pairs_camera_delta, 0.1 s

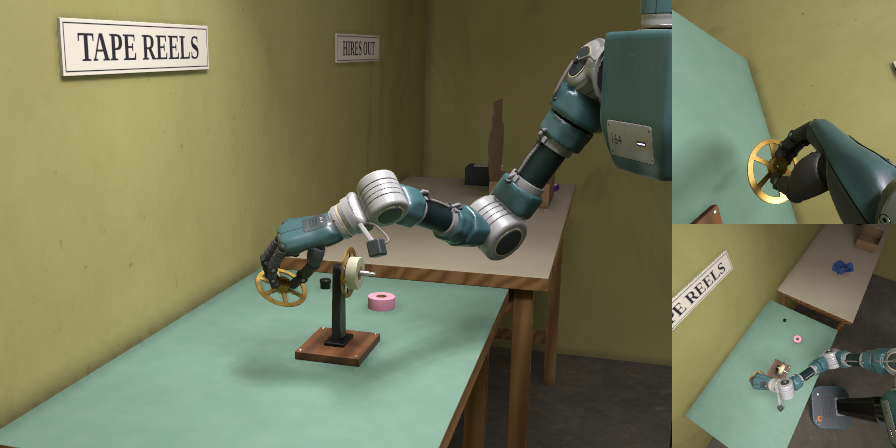R -87 95 1400, -35 76 55, -93 -19 -33, 17, tips 16 30 124, 23 63 125, 6 61 125, -10 42 56, -22 42 51. Base. Camera 541, 0 -98 -21

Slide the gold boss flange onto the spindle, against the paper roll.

position x=+34 y=-8 z=-24 rotation rx=+7.3 ry=-6.2 rz=+2.9 grip=-15 thumb thumb_x=+1 thumb_y=+17 thumb_z=-5 index index_x=-1 index_y=-10 index_z=-3 middle middle_x=+0 middle_y=-7 middle_z=-3 ring ring_x=+0 ring_y=+1 ring_z=-1 little little_x=+1 little_y=-1 little_z=+0 | base forward=+0 left=+0 turn_left=+0.0
